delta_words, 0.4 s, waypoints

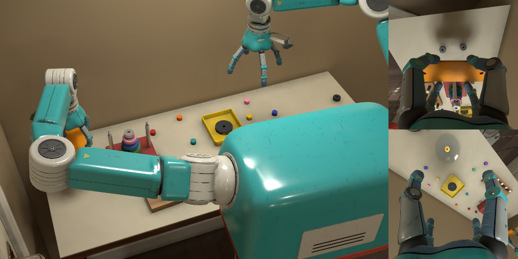R 168 925 1167, 0 100 0, -97 0 -26, 126, tips 0 -73 123, 72 0 123, 0 72 123, -72 0 123. L -338 1069 1019, 0 100 1, -86 0 51, 69, tips 0 41 122, 40 0 123, 0 -41 123, -41 0 123. Base. Camera 1230, 0 71 70, 100 0 0

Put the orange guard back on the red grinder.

R away 1 L right 92 up 37 away 31 cw 49 close 15t500490498i482501496m500518496r517500496 B500500500
